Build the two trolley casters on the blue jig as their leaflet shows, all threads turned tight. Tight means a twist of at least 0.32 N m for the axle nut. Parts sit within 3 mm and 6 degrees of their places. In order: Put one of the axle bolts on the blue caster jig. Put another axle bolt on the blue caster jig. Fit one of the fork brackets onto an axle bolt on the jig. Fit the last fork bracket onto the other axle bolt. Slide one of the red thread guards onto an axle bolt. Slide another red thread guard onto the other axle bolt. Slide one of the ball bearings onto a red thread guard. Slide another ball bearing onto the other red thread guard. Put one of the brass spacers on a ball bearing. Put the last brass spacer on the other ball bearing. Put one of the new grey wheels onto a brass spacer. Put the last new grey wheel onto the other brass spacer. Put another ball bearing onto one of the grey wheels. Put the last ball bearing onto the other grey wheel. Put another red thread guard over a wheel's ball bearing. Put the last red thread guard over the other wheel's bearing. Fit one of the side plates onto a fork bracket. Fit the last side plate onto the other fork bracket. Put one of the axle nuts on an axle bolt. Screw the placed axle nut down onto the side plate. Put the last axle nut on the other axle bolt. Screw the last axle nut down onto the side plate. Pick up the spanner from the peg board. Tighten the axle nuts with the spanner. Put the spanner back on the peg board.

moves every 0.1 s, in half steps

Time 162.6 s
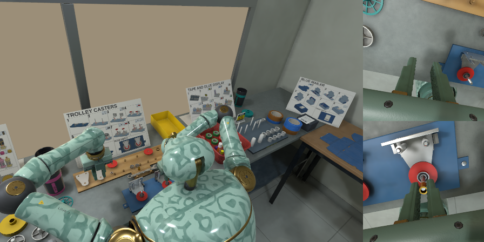C535 R508717426500600500583500555012e565636461 L434691402500600499583501556024e407633335

R500510500
R499508502
R500506500
R500504496
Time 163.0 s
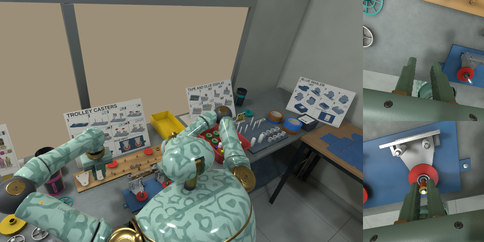C535 R508719426500600500583500555012e565638462 L434691402500600499583501556024e407633335

hold
R503504497
R505502498
R504502502
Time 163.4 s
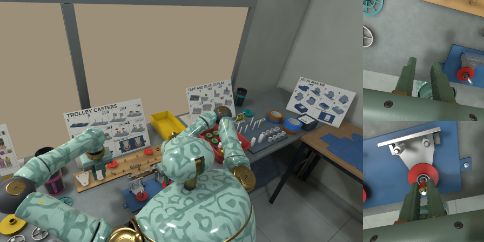C535 R508720425500600500583500555012e565638462 L434691402500600499583501556024e407633335

R501502503
R500504500
R499506497
R499508497
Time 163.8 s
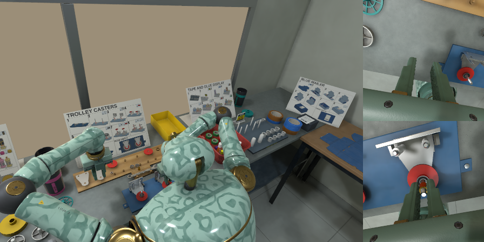C535 R508721426500600500583500555012e564639462 L434691402500600499583501556024e407633335

R500510500
R500510500
R501510498
R501510498
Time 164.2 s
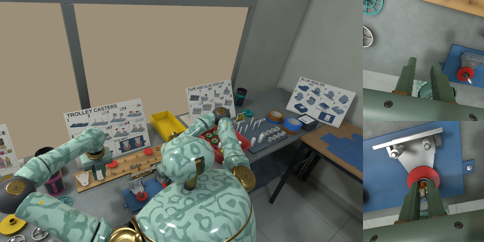C535 R508723426500600500583500555012e563640462 L434691402500600499583501556024e407633335

R500510500
R502506501
hold
hold
R500500500
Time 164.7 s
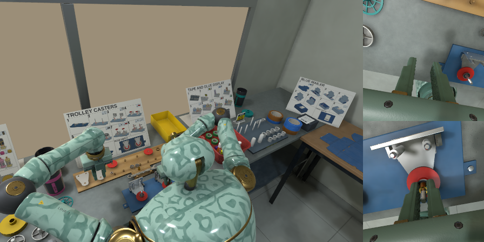C535 R508724426500600500583500555012e563641463 L434691402500600499583501556024e407633335

hold
hold
hold
R500500500500500500510 L512506514
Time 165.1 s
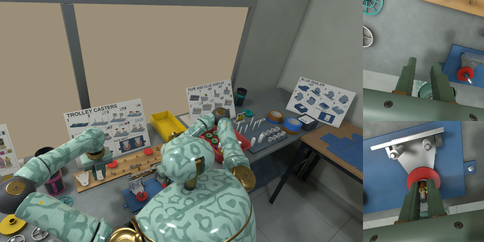C535 R508724426500600500583500555012e563641463 L434691402500600499583501556024e407633335

R500498500500500500507 L523514532
R502484501 L536522552
R503466499 L547528568
R504442500 L553532575
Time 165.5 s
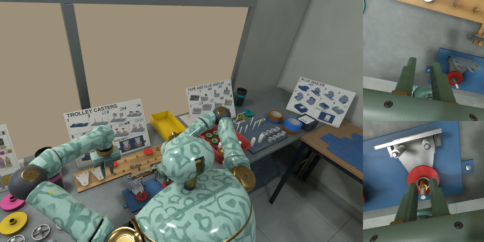C535 R508721426500600500583500555019e564638462 L441696413500600499583501556024e411633348

R509428504500500500522 L556536578
R533442519 L556536578
R560466537 L555536580
R577488548 L557536581
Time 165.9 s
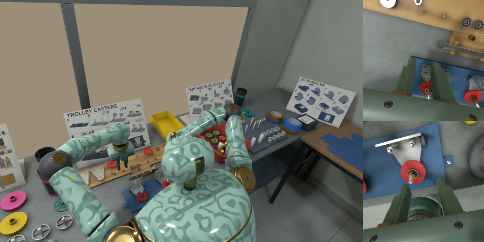C535 R515709430500600500583500555041e577632461 L453704430500600498583501556024e420637367

R583502551 L555538580
R584510549 L553542575
R582514548 L548542566
R578518546 L535536550
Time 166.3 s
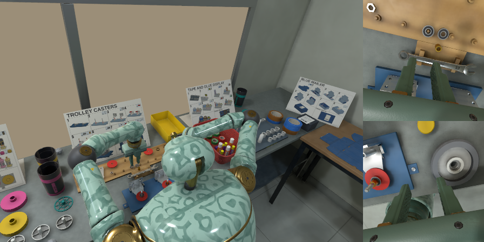C535 R532711441499600499583501556041e601640460 L465713446500600498583501556024e433644383

R571524543 L523526534
R552522531 L510514517
R535516519
R518510510
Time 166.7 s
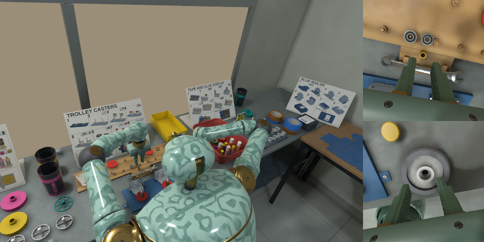C535 R544715448499600499583501556041e615648456 L468716451500600499583501556024e437648387

R506504502
hold
hold
hold
L501514498
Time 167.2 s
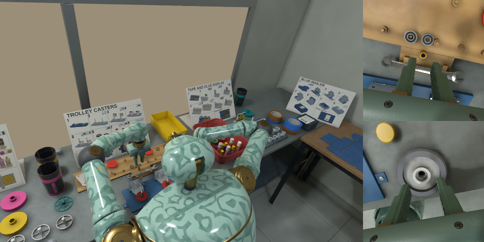C535 R545715448500600500583500556041e616649456 L468716451500600499583501556024e437648387

L501532498
L501542498
L501540498
L501536498
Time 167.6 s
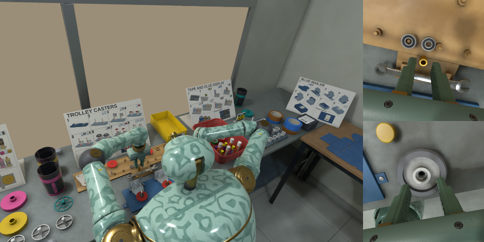C535 R545716448500600500583500556041e616649456 L468724450500600499583501556024e436653387

L501530498
L501516498
hold
hold
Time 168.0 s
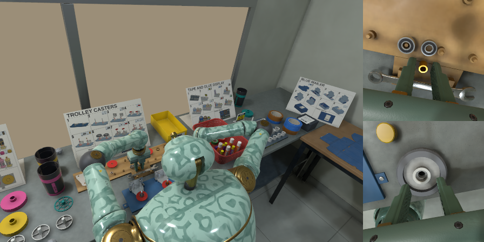C535 R545715448500600500583500556041e616649456 L468729450500600499583501556024e436655388

L501500498500498500476
hold
hold
hold
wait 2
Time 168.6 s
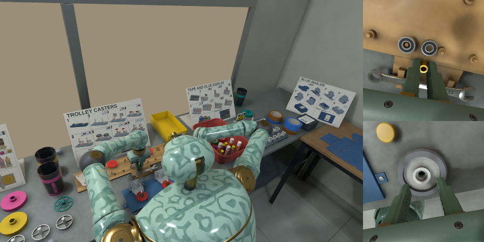C535 R545716448500600500583500556041e616649456 L468729450500600499583501556012e436655388

L498484499
L498466499
L500446500
L502434496
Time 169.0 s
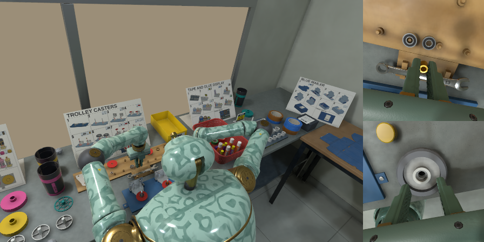C535 R545716448500600500583500556041e616649456 L467720450500600500583500556012e436651387

L504422484
L509420469
L516442442e477446462
L521474415e469452456
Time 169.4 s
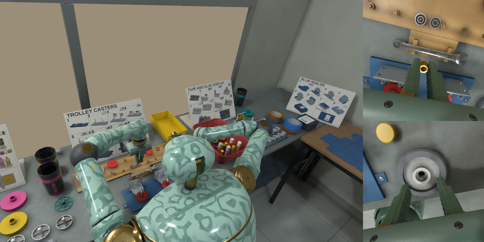C535 R545715448500600500583500556041e616648456 L470707441499600500583500556012e433640381

L524492404e468460452
L525500400
L525500400
L525502402
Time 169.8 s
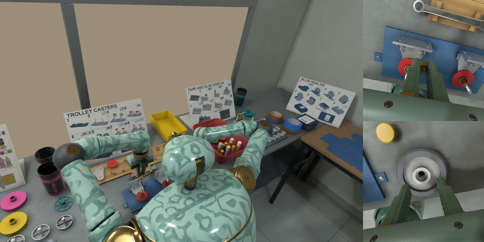C535 R545715448500600500583500556041e616649456 L475706420499600500583500556012e427632372

L521504415
L517510434
L512520457
L505528478
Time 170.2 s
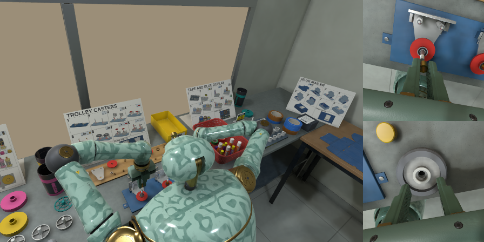C535 R545715448500600500583500556041e616649456 L478710408500600499583501556012e424630367

L501518492
L502506496
hold
hold
hold
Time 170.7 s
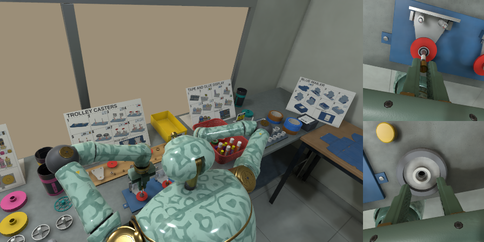C535 R545715448500600500583500556041e616649456 L478712407500600499583501556012e424631367

L500504500
L501508498
L501510498
L501508498
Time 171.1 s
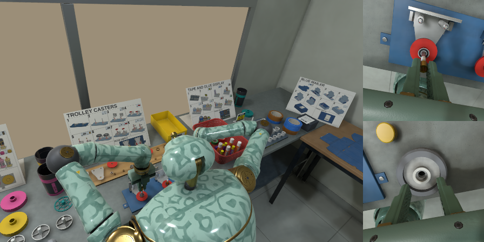C535 R545716448500600500583500556041e616649456 L478713407500600499583501556012e424632368

L501506498
L501504498
L500504500
L500504500
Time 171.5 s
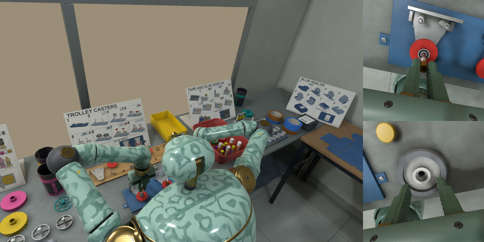C535 R545715448500600500583500556041e616649456 L478715407500600499583501556012e423633368

hold
L501502498
L501506498
L501510498
